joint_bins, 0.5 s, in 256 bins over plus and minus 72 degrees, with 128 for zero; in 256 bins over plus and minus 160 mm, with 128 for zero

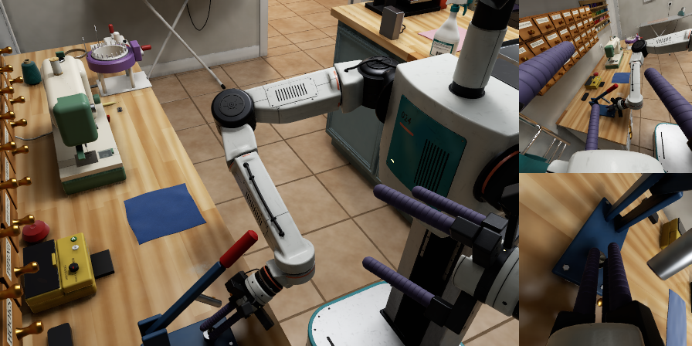R joints 83 20 66 108 -14 97 -9, 641 21 49, 84 -1 -54, 54 0 84, 17. L joints 125 100 84 123 -1 -63 144, 453 267 543, 33 -94 -7, -94 -33 -2, 116. Torso joints 743. Camera 759 545 925, -32 -70 -64, -91 41 0

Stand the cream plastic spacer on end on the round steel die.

128 128 128 128 128 127 128 65 128 128 128 128 128 128 128 255 128
